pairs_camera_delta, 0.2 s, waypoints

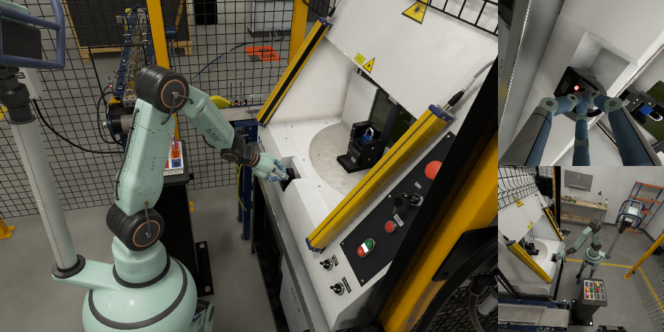R 130 40 1233, 73 40 55, 65 -66 -38, 0, tips 0 -5 146, 6 4 146, -5 4 146. Base. Camera 929, 2 -77 -64

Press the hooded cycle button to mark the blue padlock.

position x=-11 y=-9 z=-9 rotation rx=+0.0 ry=-0.1 rz=+0.0 grip=+51 thumb thumb_x=+0 thumb_y=+33 thumb_z=-26 index index_x=-38 index_y=-23 index_z=-40 middle middle_x=+38 middle_y=-23 middle_z=-41 | base forward=+0 left=+0 turn_left=+0.0
